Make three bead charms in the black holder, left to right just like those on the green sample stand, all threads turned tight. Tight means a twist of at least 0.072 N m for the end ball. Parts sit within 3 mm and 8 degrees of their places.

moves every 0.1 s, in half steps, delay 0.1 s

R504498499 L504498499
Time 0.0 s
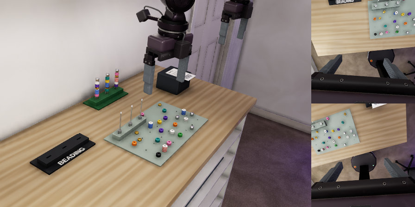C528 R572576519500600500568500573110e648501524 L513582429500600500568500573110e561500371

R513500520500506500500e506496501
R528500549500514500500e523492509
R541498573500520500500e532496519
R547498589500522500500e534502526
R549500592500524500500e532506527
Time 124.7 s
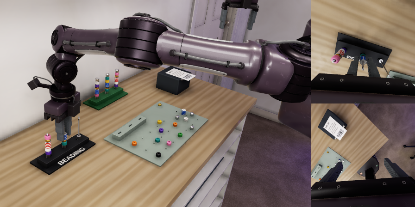C528 R585575562500600500597500524110e650502522 L446640448500600500533500594023e498546399

L517412508500506500500
L531414518498512501500
L551448533498522501500
L570488547500532500500
L577514554499536498500
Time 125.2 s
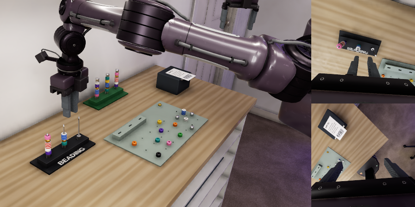C528 R585575562500600500597500524110e651502522 L452621452499600500542500591023e499537396

L577522554499536498500e502496528
L578522556500536500500
L580520555500536500500
L579520553502534499500
L579520553502534499500
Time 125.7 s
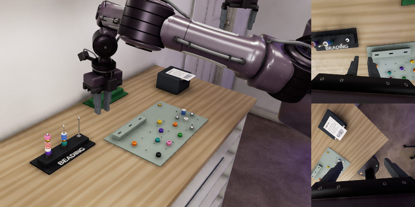C528 R585575562500600500597500524110e650502522 L473626467500600500571501571023e500537401

L578522556500536500500
L577522554500536500500e509500557
L577522554500536500500e512496557
L576520553500536500500
L576522553500534500500
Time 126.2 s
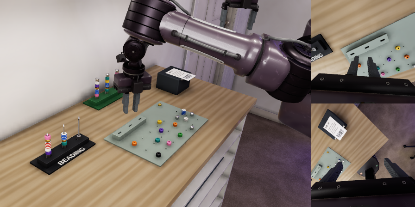C528 R585575562500600500597500524110e650502522 L494633483500600500590500543023e501537413

L576522553502534499500
L574520554502534499500
L568520548500532500500e527504562
L553524537500524500500
L536524522500516500500
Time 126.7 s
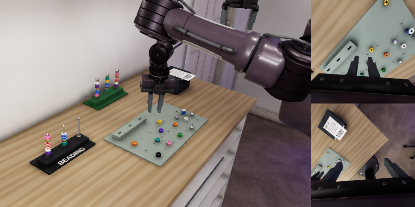C528 R585575562500600500597500524110e650502522 L514639498500600500599500511023e507539430

L518522509
L506518501502502499500
L501510497
hold
hold
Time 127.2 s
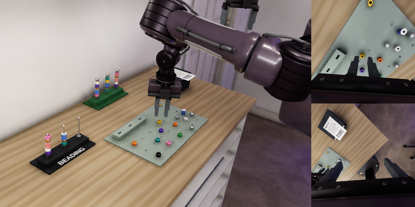C528 R585575562500600500597500524110e651502522 L519645501500600500600500504023e509542435

hold
hold
hold
L498500497
hold
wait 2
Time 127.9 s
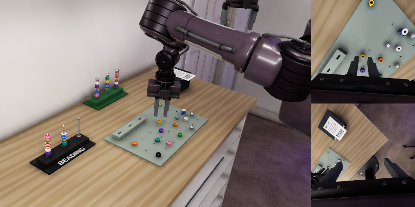C528 R585575562500600500597500524110e651502522 L519645501500600500600500504023e509543434

L501518497
L501536497
L502536496
L501522497
L501510497
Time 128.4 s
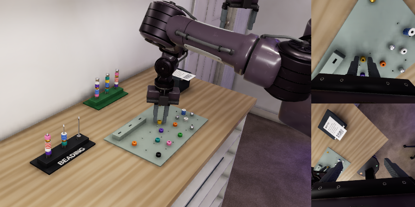C528 R585575563500600500597500524110e651502522 L519652501501600500600499504023e509546435

L501502497501500502500
hold
hold
L502498499500500500477
hold
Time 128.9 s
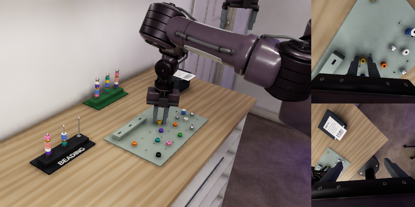C528 R585575562500600500597500524110e651502522 L519652501500600500600500504023e509547436

hold
hold
hold
hold
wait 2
L497466495
